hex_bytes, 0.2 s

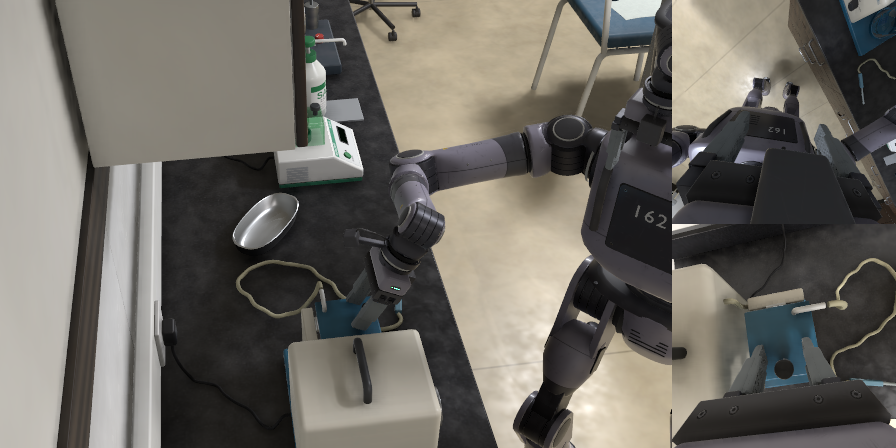R 36 1125 1060, -47 88 -6, -14 -1 99, 50. L 467 830 1067, 0 100 0, -80 0 60, 94. Camera 2161, 0 66 75, 100 0 0

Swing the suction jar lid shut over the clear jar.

7FE80380480080080077E800800800800800800000
